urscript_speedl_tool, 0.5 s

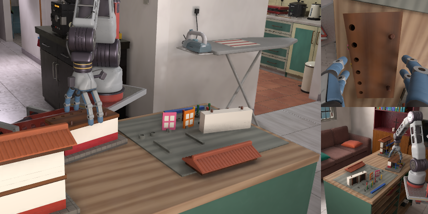R -237 480 1242, -1 100 0, 70 1 -72, 124, tips 18 -70 147, 18 70 147, -18 70 147, -18 -70 146. Base. Camera 603, 2 34 94, 100 -5 0

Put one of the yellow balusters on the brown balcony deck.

speedl(in_tool([0.003, -0.001, -0.028, 0.00, 0.00, 0.00]), a=5)
rq_move(8)
set_thumb([0.000, 0.004, 0.000])
set_index([0.000, -0.003, 0.000])
set_middle([0.000, -0.002, 0.000])
set_ring([0.000, 0.004, 0.000])
set_base([0.000, 0.000, 0.000])
